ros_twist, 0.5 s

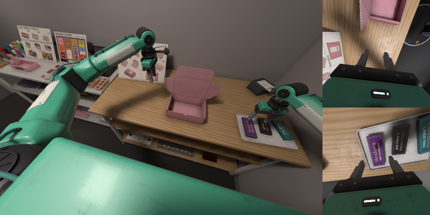R 598 -417 102, -1 -1 -100, 4 -100 1, 74. L 642 213 232, 0 -10 -99, -100 0 0, 45. Base. Camera 129 19 638, 60 17 -79, 27 -96 0

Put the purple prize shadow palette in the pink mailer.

right_twist: {linear: {x: -0.006, y: -0.007, z: -0.136}, angular: {x: 0.02, y: -0.01, z: -0.02}}
right_gripper: {position: 0.067}
left_twist: {linear: {x: 0.000, y: 0.000, z: 0.000}, angular: {x: 0.00, y: 0.00, z: 0.00}}
left_gripper: {position: 0.045}
cmd_vel: {linear: {x: 0.000, y: 0.000}, angular: {z: 0.000}}
